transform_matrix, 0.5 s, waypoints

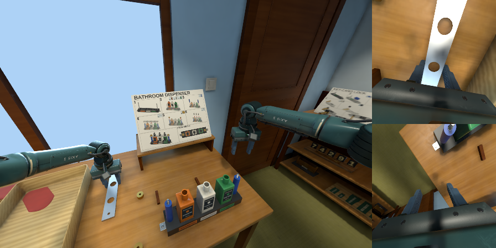R 553 -317 164, 0 -1 -100, 6 100 -1, 63. L 562 301 13, 0 -1 -100, -26 96 -1, 44. Base. Camera 120 -10 546, 88 -9 -46, -11 -99 0
right matrix: -0.998 0.061 0.002 0.553 0.061 0.998 -0.007 -0.317 -0.003 -0.007 -1.000 0.164; gripper: 0.063
left matrix: -0.965 -0.264 0.000 0.562 -0.264 0.965 -0.008 0.301 0.002 -0.008 -1.000 0.013; gripper: 0.044
base: 0.000 0.000 0.000

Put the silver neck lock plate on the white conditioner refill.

left matrix: -0.966 -0.260 0.000 0.561 -0.260 0.966 -0.011 0.301 0.003 -0.010 -1.000 0.035; gripper: 0.034
